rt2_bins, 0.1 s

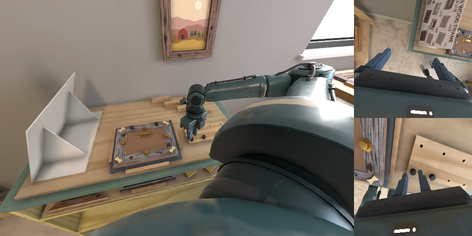R 320 -388 61, 0 0 -100, -4 -100 0, 27. L 596 253 413, 29 -19 -94, -56 -83 -1, 110. Base. Head -45 42. Camera 88 -59 522, 52 -53 -67, -71 -71 0

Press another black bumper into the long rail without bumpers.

0 128 128 124 128 128 128 192 128 128 128 128 128 128 0 128 128 128 128 128
